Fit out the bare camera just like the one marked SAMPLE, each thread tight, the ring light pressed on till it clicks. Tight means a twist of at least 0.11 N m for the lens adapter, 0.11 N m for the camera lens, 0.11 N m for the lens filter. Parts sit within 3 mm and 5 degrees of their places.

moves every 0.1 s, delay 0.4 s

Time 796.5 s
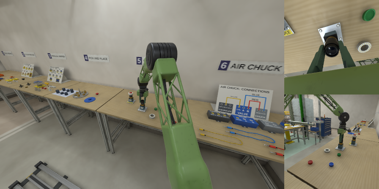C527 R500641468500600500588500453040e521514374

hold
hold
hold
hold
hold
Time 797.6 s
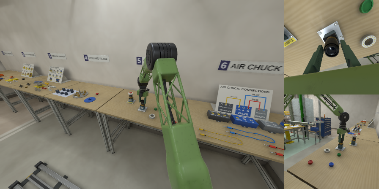C527 R500641468500600500585500447052e521514374

R516458487500480500500
R530474477500480500500
R540496471500480500500
R542512468499480500500
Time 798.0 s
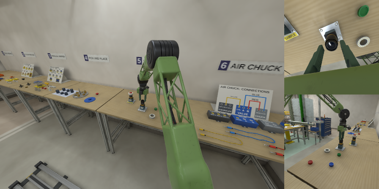C527 R500630468500600500592500461049e523508368

R543521467499480500500
R543522467500480500500
R543522467500481499500
R543522468500481499500
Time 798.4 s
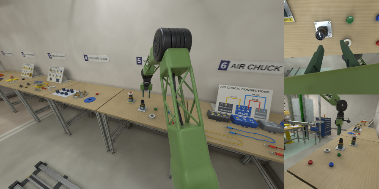C527 R514622457500600501600500491049e531500358

R543522467499480500500
R543522467499480500500
R542522467500480499500
R542521466500480499500
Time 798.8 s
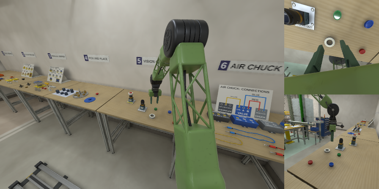C527 R530630445500600500599500517049e538496354

R543522467500481500500
R542523469500481500500
R537521471500480499500
R531520476499481499500
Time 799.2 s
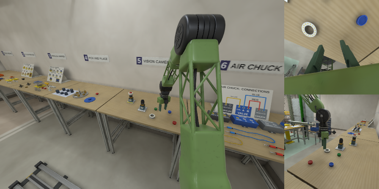C527 R551641429500600501587500549049e550494349

R520516484499485500500
R509512493500491500500
R502507498500496499500
hold
